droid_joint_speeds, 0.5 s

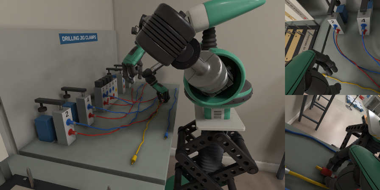R joints 110 67 -123 121 -66 93 59, 270 -266 867, -4 -9 -100, -99 15 3, 17, tips 15 30 124, 24 61 125, 6 63 125, -10 40 66, -22 40 59. L joints 144 54 -100 131 -72 101 -61, 342 142 1127, -15 -23 -96, -69 -67 27, 25, tips 15 -27 124, 24 -66 125, 6 -67 125, -10 -40 66, -22 -39 60. Torso joints 245. Base. Camera 138 804 1310, 24 -91 -35, -97 -25 0

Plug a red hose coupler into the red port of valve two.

[-0.01, -0.08, 0.00, -0.01, -0.03, 0.03, 0.03, 0.87, 0.000, 0.000, 0.000, -0.002, 0.000, 0.001, 0.000, -0.015, 0.002, 0.000, 0.000, 0.000, 0.000, 0.000, 0.000, 0.00, 0.00, 0.00, 0.00, 0.00, 0.00, 0.00, 0.75, 0.000, 0.000, 0.000, 0.000, 0.000, 0.000, 0.000, 0.000, 0.000, 0.000, 0.000, 0.000, 0.000, 0.000, 0.000, 0.000, 0.000, 0.000, 0.000]
